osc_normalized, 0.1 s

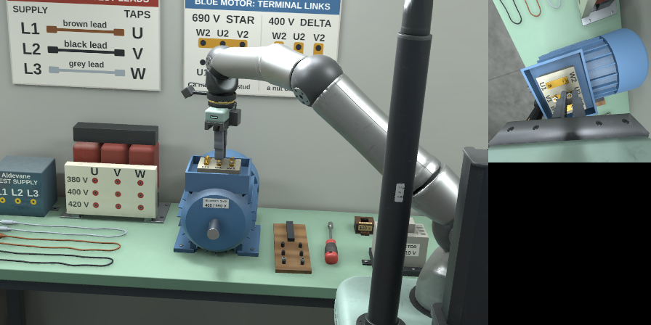R 441 489 242, 0 0 -100, 98 -21 0, 9. Camera -1182 352 800, 94 5 -34, 6 -100 4

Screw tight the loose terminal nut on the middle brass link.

[0.000, 0.000, 0.000, 0.000, 0.001, -0.043, 0.56]
